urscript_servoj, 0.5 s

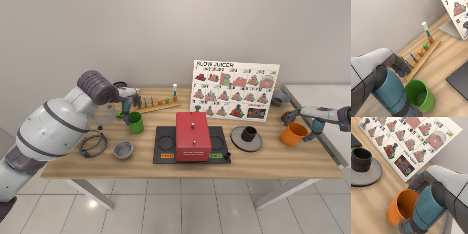R joints 53 87 -48 101 91 -34 -11, 622 -563 86, 0 1 -100, 94 34 0, 73, tips 21 11 153, 34 105 154, 9 104 154. L joints 55 42 -31 118 36 -84 33, 692 201 133, 0 0 -100, -98 17 0, 98, tips 21 1 153, 33 -117 155, 9 -117 154. Torso joints 465. Base. Head 0 48. Camera 203 0 642, 67 0 -74, 0 -100 0
servoj([0.9220, 1.5256, -0.8406, 1.7632, 1.5921, -0.5983, -0.1887]) # right
rq_move(99) # right
set_thumb([0.021, 0.011, 0.153]) # right
set_index([0.034, 0.105, 0.154]) # right
set_middle([0.009, 0.104, 0.154]) # right
servoj([0.9672, 0.7314, -0.5473, 2.0628, 0.6205, -1.4736, 0.5709]) # left
rq_move(46) # left
set_thumb([0.021, 0.001, 0.153]) # left
set_index([0.033, -0.117, 0.155]) # left
set_middle([0.009, -0.117, 0.154]) # left
set_torso([0.465])
set_base([0.000, 0.000, 0.0000])
set_head([-0.0007, 0.8372])

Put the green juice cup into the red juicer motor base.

servoj([0.9584, 1.5617, -0.7890, 1.8542, 1.5491, -0.6775, -0.0790]) # right
rq_move(131) # right
set_thumb([0.022, 0.028, 0.152]) # right
set_index([0.033, 0.094, 0.154]) # right
set_middle([0.009, 0.095, 0.153]) # right
set_thumb([0.022, 0.000, 0.153]) # left
set_head([-0.0002, 0.8356])
